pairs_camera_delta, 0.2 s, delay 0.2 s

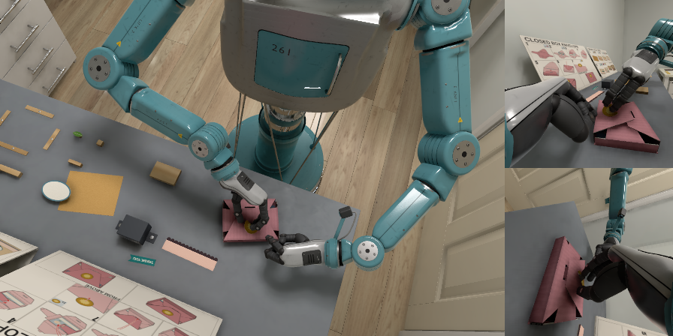R -11 127 889, -9 83 56, 92 29 -27, 21, tips 15 29 125, 24 65 125, 6 64 125. L 42 169 873, -61 -16 77, 78 -31 55, 0, tips 21 -44 80, 18 -47 124, 6 -43 75. Base. Camera 1733, 5 -40 -92

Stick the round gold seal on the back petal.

R: position x=+0 y=-1 z=+3 rotation rx=+0.1 ry=+0.9 rz=+8.6 grip=+1 thumb thumb_x=+0 thumb_y=+0 thumb_z=+0 index index_x=+0 index_y=+1 index_z=+0 middle middle_x=+0 middle_y=+0 middle_z=+0 | L: position x=+0 y=+0 z=+0 thumb thumb_x=+1 thumb_y=+0 thumb_z=+0 index index_x=+0 index_y=-1 index_z=+1 middle middle_x=+0 middle_y=-1 middle_z=+1 | base forward=+0 left=+0 turn_left=+0.0
